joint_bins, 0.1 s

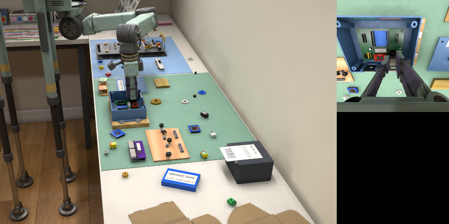R joints 19 100 83 95 82 97 65, 442 -489 851, 5 -1 -100, 0 100 -1, 15. Torso joints 569. Base. Camera 283 -1962 1578, 18 86 -48, 98 -19 2

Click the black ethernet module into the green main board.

128 128 128 128 128 128 128 14 128 128 128 128
